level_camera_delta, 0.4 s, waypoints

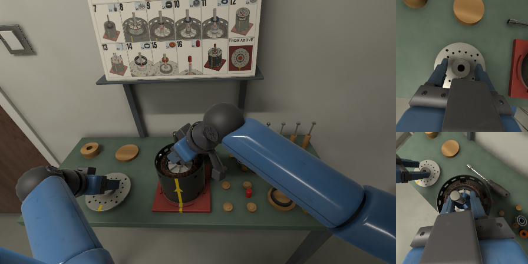R -73 374 363, -49 76 42, 65 0 76, 38. L -322 486 347, 4 82 57, 100 0 -7, 66. Base. Camera 1314, -3 64 77, 100 5 0

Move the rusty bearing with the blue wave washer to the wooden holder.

R505393500499502500462 L500500500 B500500500
